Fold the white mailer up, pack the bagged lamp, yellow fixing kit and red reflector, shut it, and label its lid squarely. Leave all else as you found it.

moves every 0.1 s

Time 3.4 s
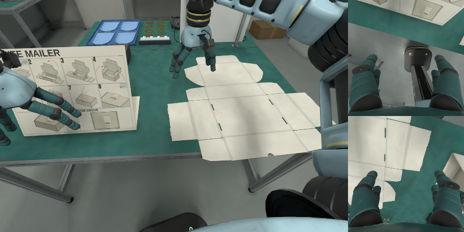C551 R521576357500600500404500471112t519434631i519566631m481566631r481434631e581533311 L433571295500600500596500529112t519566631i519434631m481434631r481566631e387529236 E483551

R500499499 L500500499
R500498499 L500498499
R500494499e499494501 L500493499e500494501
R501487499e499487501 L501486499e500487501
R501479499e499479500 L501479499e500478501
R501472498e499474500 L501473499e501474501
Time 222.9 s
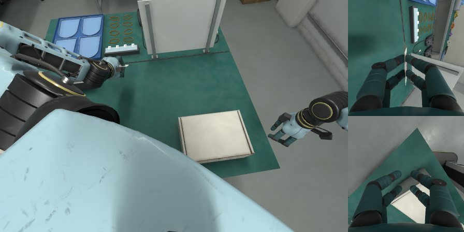C566 R604642290500600500447500416017t519484631i519517631m481516631r481483631e619548226 L446633368501565576502424565000t518504630i519494630m481495630r481505630e403537306 E535565

L557503493500508500500
L537501495
L518500496
L506500497500501499500
hold
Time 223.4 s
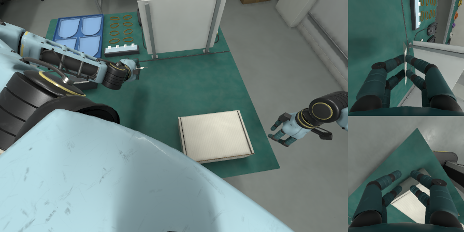C566 R603642290500600500447500416017t519484631i519517631m481516631r481483631e619548226 L461634366506565575507424565000t518504630i519494630m481495630r481505630e404545309 E535565

hold
L520500495500503500500
L541501492500506500500
L558502487499508500500
L564502484500509500500
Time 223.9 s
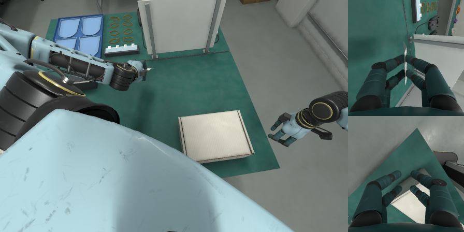C566 R604642290500600500447500416017t519484631i519517631m481516631r481483631e619548226 L471634365510566575509425565000t518504630i519494630m481495630r481505630e405552312 E535565

L564501481500509500500
L564500478500509500500
L563499475500509499500
L562499473500509499500e531547511
L561499470500509499500
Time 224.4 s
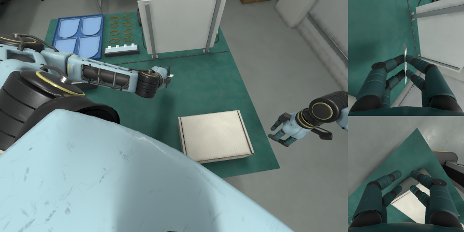C566 R603642290500600500446500416017t519484631i519517631m481516631r481483631e619548226 L496635356519566572517425564000t518504630i519494630m481495630r481505630e414573316 E535565

L560499468500509500500
L558498465500509500500
L556497463501509500500
L555496461501509499500
L554496459501509499500
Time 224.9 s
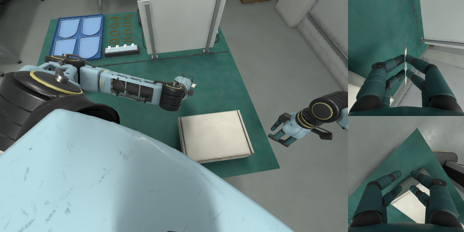C566 R603642290500600500447500416017t519484631i519517631m481516631r481483631e618548226 L520634342527566570525425561000t518504630i519494630m481495630r481505630e430590318 E535565

L552495457500508499500
L550495456500508499500
L549495454500508499500
L548494453501507499500
L548494453501507499500
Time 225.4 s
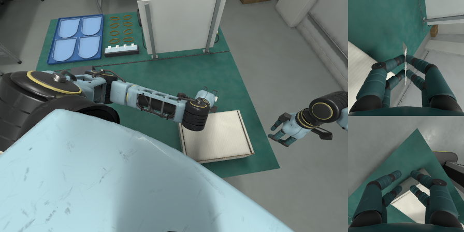C566 R603642290500600500447500416017t519484631i519517631m481516631r481483631e618548226 L540633325535565567530424558000t518504630i519494630m481495630r481505630e449601315 E535565

L547494452501506499500
L548494452501506500500
L548493452500505500500
L547494452500504500500
L547493453
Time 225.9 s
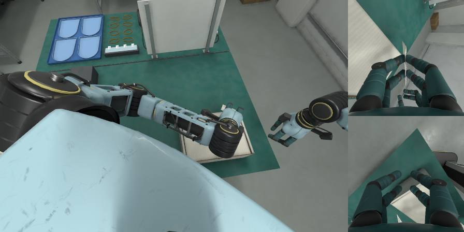C566 R603642290500600500447500416017t519484631i519517631m481516631r481483631e618548226 L560631306540565565534424555000t518504630i519494630m481495630r481505630e472607307 E535565

L545494454
L542494458
L529495470
L515497483
hold
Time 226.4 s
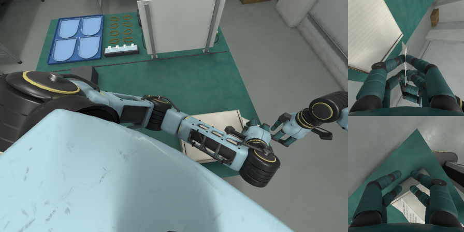C566 R603642290500600500447500416017t519484631i519517631m481516631r481483631e618548226 L574629292540564565535423554000t518504630i519494630m481495630r481505630e488607297 E535565

hold
hold
hold
hold
hold
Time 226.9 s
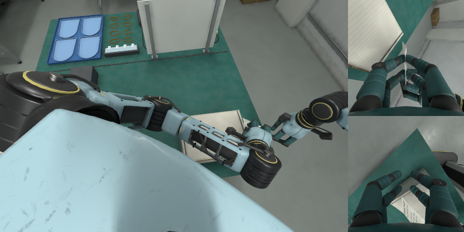C566 R603642290500600500447500416017t519484631i519517631m481516631r481483631e618548226 L575629291541565565535424554000t518504630i519494630m481495630r481505630e489607296 E535565

L498500501
hold
hold
hold
hold
Lt500478487i500532476 B499499503
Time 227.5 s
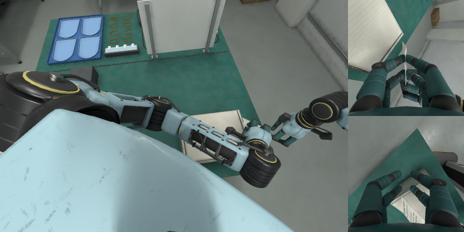C566 R603642290500600500447500416017t519484631i519517631m481516631r481483631e618548226 L575629291541565565535424554000t518504630i519494630m481495630r481505630e489607296 E535565

B497495511
B495489524
B492482537
B489476549
B487472560
